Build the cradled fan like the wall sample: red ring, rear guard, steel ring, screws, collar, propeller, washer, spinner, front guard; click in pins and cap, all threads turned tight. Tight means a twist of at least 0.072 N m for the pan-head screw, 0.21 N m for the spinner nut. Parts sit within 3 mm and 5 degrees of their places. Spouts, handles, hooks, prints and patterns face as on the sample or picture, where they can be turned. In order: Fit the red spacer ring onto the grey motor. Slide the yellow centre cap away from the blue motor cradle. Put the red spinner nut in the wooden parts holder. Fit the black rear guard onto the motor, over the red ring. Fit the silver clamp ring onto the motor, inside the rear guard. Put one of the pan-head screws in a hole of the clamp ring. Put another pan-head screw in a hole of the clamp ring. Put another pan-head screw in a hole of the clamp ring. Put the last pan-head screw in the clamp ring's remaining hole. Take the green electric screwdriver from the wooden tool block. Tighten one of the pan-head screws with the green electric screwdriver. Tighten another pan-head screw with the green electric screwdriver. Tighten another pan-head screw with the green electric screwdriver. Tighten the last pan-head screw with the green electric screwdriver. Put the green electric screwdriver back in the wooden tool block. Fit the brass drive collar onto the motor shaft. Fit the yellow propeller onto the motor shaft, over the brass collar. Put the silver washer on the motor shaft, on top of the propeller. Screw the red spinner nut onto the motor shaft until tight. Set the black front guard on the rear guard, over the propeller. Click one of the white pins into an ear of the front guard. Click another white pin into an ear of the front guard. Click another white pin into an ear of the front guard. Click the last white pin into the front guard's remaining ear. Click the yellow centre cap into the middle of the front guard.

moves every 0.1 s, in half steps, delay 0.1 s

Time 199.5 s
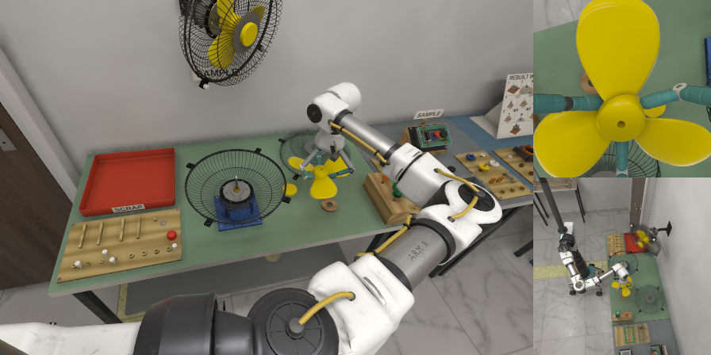C546 R548666407500600501414500552046t500471669i525514670m474515670e587600322

R400406486500510500500
R386434484500510500500e467478541
R371466481500510500500e460486547
R363488481500510500500e458492548
R359500480500510500500
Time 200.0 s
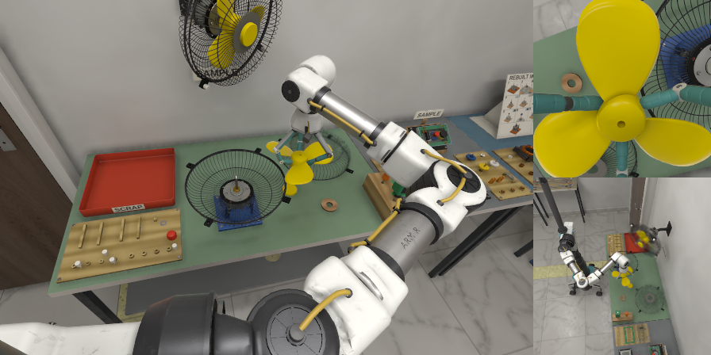C546 R527652404500600500418500558046t500471669i525514670m474515670e581595329

R357506481500510500500t500510496i486494495
R356508479498510500500
R358508478499510502500
R369506480500508502500e437502551
R382506483500508502500e443500543
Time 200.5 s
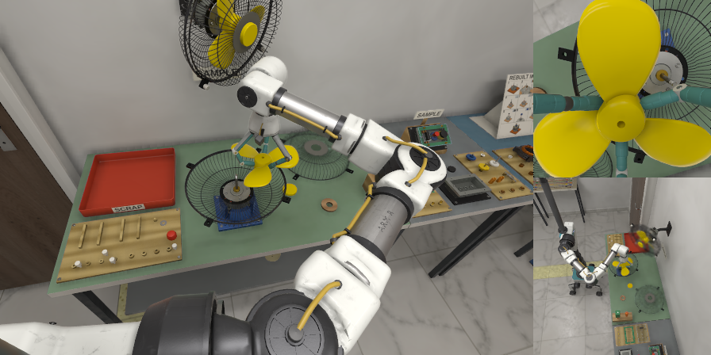C546 R502653401500600500422500563046t500471669i525515670m474515670e570596341

R403504485
R425504488500504500500
R450500492
R474498494500502500500
hold
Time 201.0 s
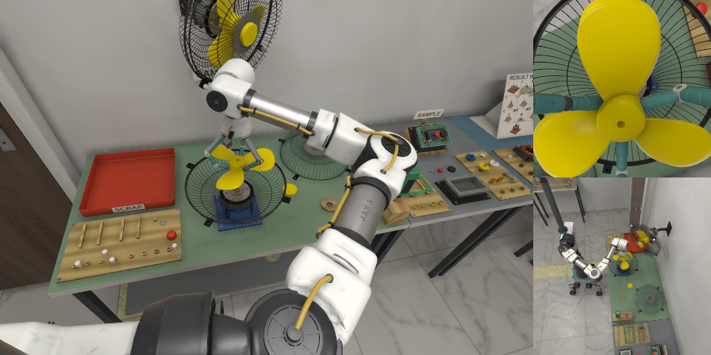C546 R483655399500600500425500566046t500471669i525515670m474515670e559595348

hold
hold
R497506497502498501500
R497512495503494503500
R499516494i487492494m515492493
R499514496
